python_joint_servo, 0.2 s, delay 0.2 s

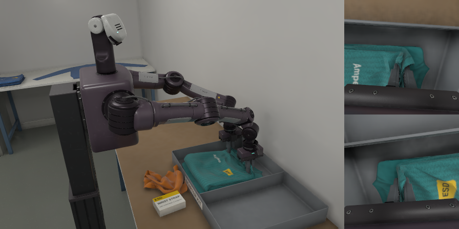R joints 83 -4 -129 31 -59 26 48, 641 -91 857, 5 0 -100, -100 3 -5, 8. L joints 83 -3 -130 31 -58 26 44, 645 102 857, 5 -1 -100, 100 -3 5, 8. Torso joints 796. Base. Camera -8 -1034 1645, 26 88 -40, 95 -31 -5
right.servo_j([1.447, -0.075, -2.260, 0.543, -1.022, 0.446, 0.837])
right.gripper.move(0.008)
left.servo_j([1.448, -0.052, -2.263, 0.545, -1.008, 0.456, 0.769])
left.gripper.move(0.008)
torso.move(0.796)
base.move(0.000, 0.000, 0.000)

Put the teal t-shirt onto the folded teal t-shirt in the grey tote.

right.servo_j([1.451, -0.059, -2.247, 0.572, -1.014, 0.416, 0.844])
right.gripper.move(0.020)
left.servo_j([1.446, -0.053, -2.267, 0.540, -1.006, 0.453, 0.768])
left.gripper.move(0.020)
